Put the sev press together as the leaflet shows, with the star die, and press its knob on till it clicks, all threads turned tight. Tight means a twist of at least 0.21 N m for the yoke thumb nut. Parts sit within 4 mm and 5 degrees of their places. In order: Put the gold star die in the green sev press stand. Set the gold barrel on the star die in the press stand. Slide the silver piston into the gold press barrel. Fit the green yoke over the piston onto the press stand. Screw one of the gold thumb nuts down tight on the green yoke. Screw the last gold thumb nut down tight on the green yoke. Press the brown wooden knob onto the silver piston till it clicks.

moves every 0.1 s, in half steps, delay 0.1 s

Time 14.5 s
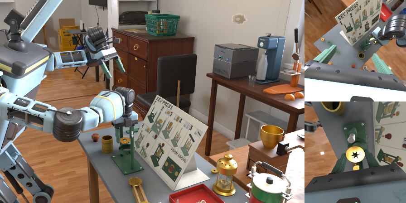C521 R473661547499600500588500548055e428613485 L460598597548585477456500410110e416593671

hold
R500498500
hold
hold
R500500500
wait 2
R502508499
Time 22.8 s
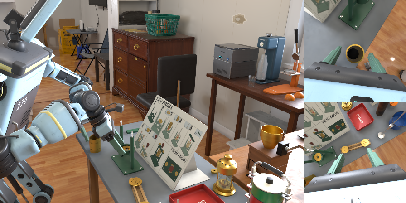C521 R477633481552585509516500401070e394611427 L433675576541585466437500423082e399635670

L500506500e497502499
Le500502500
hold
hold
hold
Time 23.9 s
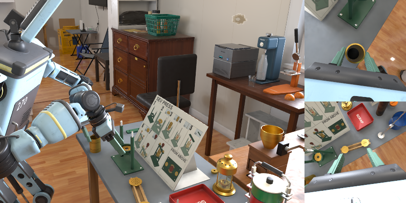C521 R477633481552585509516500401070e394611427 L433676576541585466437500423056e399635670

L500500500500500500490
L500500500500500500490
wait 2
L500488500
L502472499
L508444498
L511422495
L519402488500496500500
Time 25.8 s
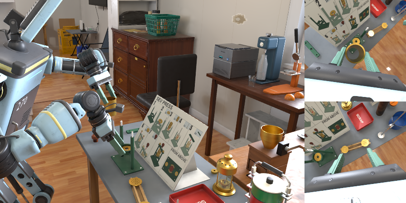C521 R477633481552585508516500401070e394611427 L459618560548585478457500410056e430603641

L569554445499486498500
L548586460499486498500
L528594477499488498500
L511592488500492500500
L503580495500494500500
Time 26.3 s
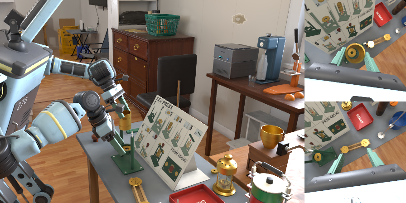C521 R477633481552585509516500401070e394611427 L475632548551585485470500405056e432607627

L499564498
L497548499497498499500
L496532501
L496518501500500500500
L498508501
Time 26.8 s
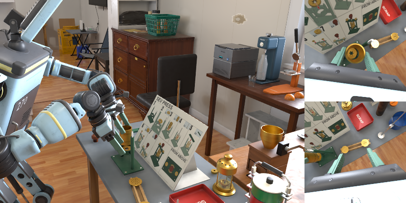C521 R477633481552585509516500401070e394611427 L476648547551585486474500404056e429615627

hold
hold
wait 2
L501498502
L503500503
L504502505
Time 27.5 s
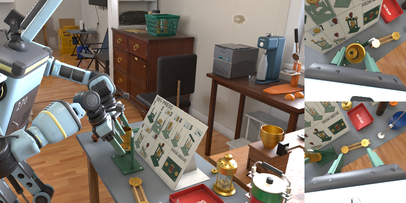C521 R477633481552585509516500401070e394611427 L476650547551585486473500404056e429616627

L504506505
L503508503
L503508501
L501508502
L499508503
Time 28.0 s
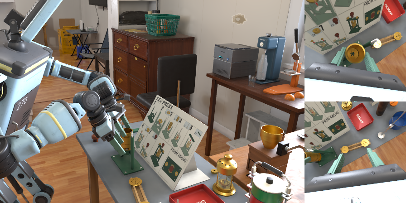C521 R477633481552585509516500401070e394611427 L477652548551585486473500404056e429617628

L498508501
L499508498499500498500
L500508500
L500506500
L500506500
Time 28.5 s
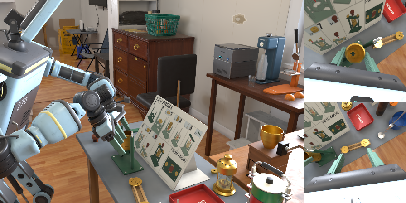C521 R477633481552585509516500401070e394611427 L477655548552584486473500404056e428618628

L499508498
L498508501
L498510501
L499510503
L501494502500500500500
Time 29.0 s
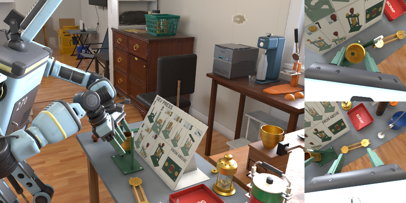C521 R477633481552585509516500401070e394611427 L477657548552585486473501404056e428619628

hold
hold
hold
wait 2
L500494500
L498490501
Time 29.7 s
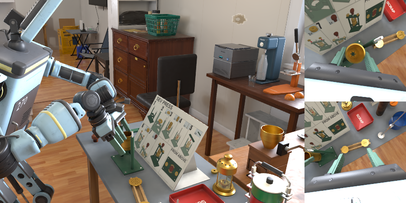C521 R477633481552585509516500401070e394611427 L477656548551585486473501404056e428619628

hold
L500496500
hold
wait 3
L497502499
L497506499498500501500
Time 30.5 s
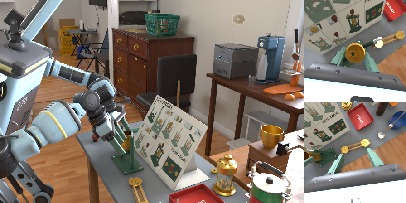C521 R477633481552585509516500401070e394611427 L477655548551585486473501404056e428618628

L500508500
L500506500
L500506500
L498506501
L500498500500500500500
hold
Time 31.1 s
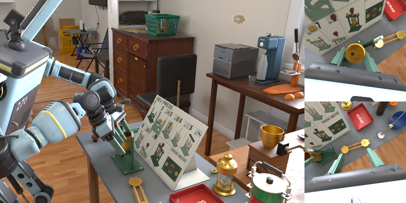C521 R477633481552585509516500401070e394611427 L477656548551585486473501404056e428619628

hold
hold
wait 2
R508504491500500500475 L500498500500500500514
R519508480500502500500 L500500500
R536510460500504500500
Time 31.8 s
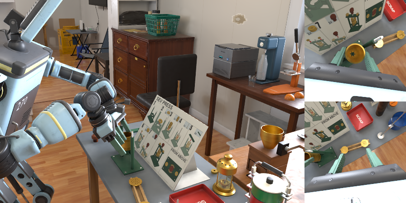C521 R478633479552585508516500401058e394611427 L477656547551585485472500404063e428619628

R551512442499506498500 L504500511
R566512429499510498500 L500492508
R573516417499514498500 L499478503
R575518412499516496500 L499460498
R575524412499516496500 L500448500
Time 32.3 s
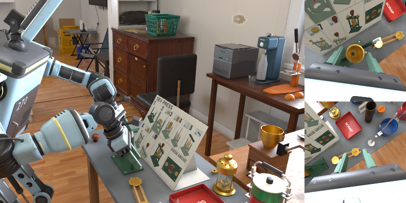C521 R494637461554584504507500400045e396611429 L477653548551585486473501404070e428618628

R569534420499514496500 L497442503
R560542431499512496500 L495440512
R548544445499510498500 L488440537500504500500
R534540460499506498500 L479444567500508500500
R520528477 L471460590500510500500
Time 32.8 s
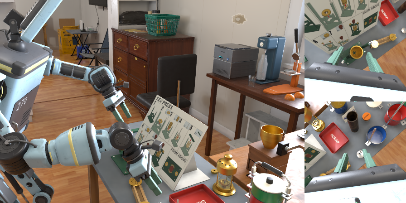C521 R511648442555583498496500400045e404613435 L475637553551585485471501404070e430611631

R511518488499502498500 L468476600500512500500
R505508494 L465488603500512500500
R502504499 L465496603501512502500
L467502596501512502500
L471504589498510501500
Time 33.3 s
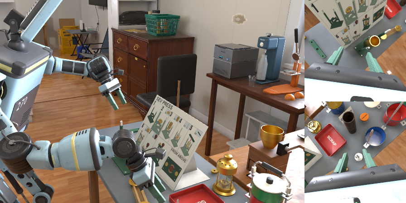C521 R513651440556583497495500400045e405614437 L465631580549585479461501408070e421610659

L476506572498506501500e446492575
L482506556501504502500
L488504537
L493502523
hold
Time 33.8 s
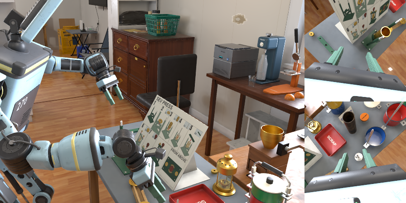C521 R513651440556583497495500400045e405614437 L460633596548585477456500410070e408608677

hold
hold
R501512502
R503528501
R503546501
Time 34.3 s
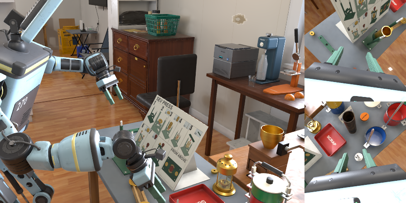C521 R513653440556583497495500400045e405614438 L459633597548585477456500410070e407608678

R501556502
R500554500
R500542500
R500530500
R500518500
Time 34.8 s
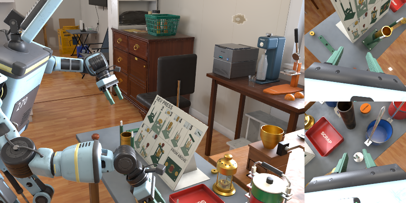C521 R513666440556583497495500400045e405619440 L459633597548585477456500410070e407608678

hold
hold
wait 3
R500500500500500500460
R499498498500500500460
R499498498500500500460
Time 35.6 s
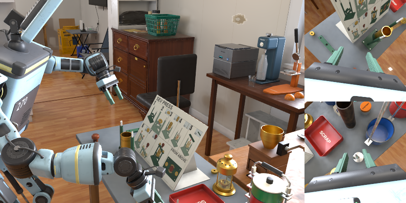C521 R513667440556583497495500400036e405620440 L459633597548585477456500410070e407608678

R500500500500500500471
hold
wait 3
R500488500
R496474501
R482454501
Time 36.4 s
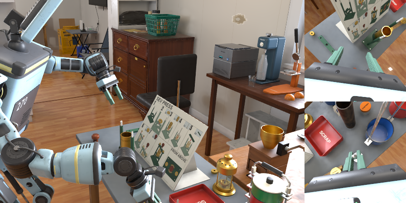C521 R513667440556583497495500400011e405620440 L460633597547585477456500410070e407608678

R461442508500498500500
R440434523500496500500
R427432541500494500500
R424434559502490499500
R428436572502488499500
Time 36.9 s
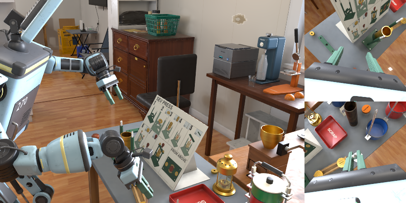C521 R501652445556583498497500400011e396616430 L460633597548585477456500410070e407608678

R435442581500488500500
R439444588500488500500
R446448596502486499500e501486497
R451452599502486499500e512488505
R455456604500484500500
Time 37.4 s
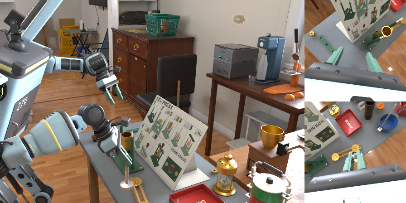C521 R483636467555583505509500400011e390612425 L460633597548585477456500410070e407608678

R458460607500484500500
R463462612502484499500
R468464614502484499500
R475468615500486500500
R479474615500486500500
